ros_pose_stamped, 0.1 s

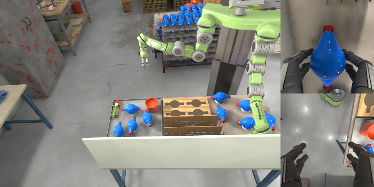R 261 -649 284, 0 0 -100, 84 55 0, 111, tips 19 -64 146, 18 64 147, -18 64 147, -18 -64 147. L 544 314 47, 8 -19 -98, -92 -40 0, 69, tips 19 44 146, 18 -41 146, -18 -42 146, -18 44 146. Base. Camera 1406 186 1396, -52 -44 -73, -54 84 -12
right_pose: {position: {x: 0.2614, y: -0.6493, z: 0.2843}, orientation: {x: -0.475, y: -0.880, z: 0.000, w: 0.000}}
right_gripper: {position: 0.1115}
right_thumb: {thumb_x: 0.0187, thumb_y: -0.0638, thumb_z: 0.1464}
right_index: {index_x: 0.0184, index_y: 0.0636, index_z: 0.1469}
right_middle: {middle_x: -0.0184, middle_y: 0.0637, middle_z: 0.1468}
right_ring: {ring_x: -0.0184, ring_y: -0.0637, ring_z: 0.1467}
left_pose: {position: {x: 0.5437, y: 0.3140, z: 0.0473}, orientation: {x: 0.833, y: -0.544, z: 0.086, w: 0.057}}
left_gripper: {position: 0.0688}
left_thumb: {thumb_x: 0.0193, thumb_y: 0.0436, thumb_z: 0.1462}
left_index: {index_x: 0.0184, index_y: -0.0412, index_z: 0.1464}
left_middle: {middle_x: -0.0184, middle_y: -0.0415, middle_z: 0.1461}
left_ring: {ring_x: -0.0184, ring_y: 0.0443, ring_z: 0.1461}
base: {forward: 0.0000, left: 0.0000, turn_left: 0.000}

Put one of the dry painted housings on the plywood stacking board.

right_pose: {position: {x: 0.2615, y: -0.6490, z: 0.2845}, orientation: {x: -0.475, y: -0.880, z: 0.000, w: 0.000}}
right_gripper: {position: 0.1123}
right_thumb: {thumb_x: 0.0187, thumb_y: -0.0645, thumb_z: 0.1463}
right_index: {index_x: 0.0184, index_y: 0.0642, index_z: 0.1469}
right_middle: {middle_x: -0.0184, middle_y: 0.0640, middle_z: 0.1468}
right_ring: {ring_x: -0.0184, ring_y: -0.0629, ring_z: 0.1465}
left_pose: {position: {x: 0.5442, y: 0.3146, z: 0.0769}, orientation: {x: 0.832, y: -0.544, z: 0.088, w: 0.056}}
left_gripper: {position: 0.0539}
left_thumb: {thumb_x: 0.0186, thumb_y: 0.0086, thumb_z: 0.1371}
left_index: {index_x: 0.0184, index_y: 0.0106, index_z: 0.1262}
left_middle: {middle_x: -0.0184, middle_y: 0.0112, middle_z: 0.1249}
left_ring: {ring_x: -0.0184, ring_y: -0.0107, ring_z: 0.1254}
base: {forward: 0.0000, left: 0.0001, turn_left: 0.000}
